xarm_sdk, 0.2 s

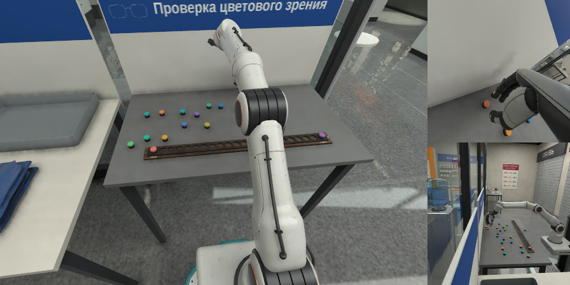R 852 -93 75, 1 -4 -100, 57 -82 4, 34, tips 22 39 177, 34 94 178, 9 95 178, -14 57 94, -31 55 85. Base. Camera 22 147 564, 67 -8 -74, -11 -99 0
arm.set_servo_cartesian([851.5, -93.0, 75.2, 177.9, 0.5, 34.4])
arm.set_gripper_position(211)
arm.move_thumb(21.6, 39.2, 176.6)
arm.move_index(33.7, 94.3, 178.3)
arm.move_middle(8.6, 94.6, 178.1)
arm.move_ring(-14.0, 57.0, 93.6)
arm.move_little(-30.6, 55.4, 84.8)
base.move(0.0, 0.0, 0.0)

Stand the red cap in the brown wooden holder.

arm.set_servo_cartesian([862.8, -93.9, 63.1, 177.5, 0.3, 33.6])
arm.set_gripper_position(212)
arm.move_thumb(21.7, 38.9, 176.7)
arm.move_index(34.1, 94.1, 177.6)
arm.move_middle(8.6, 94.8, 178.0)
arm.move_ring(-14.1, 57.0, 93.7)
arm.move_little(-30.3, 55.4, 84.9)
base.move(-0.2, 0.0, 0.0)
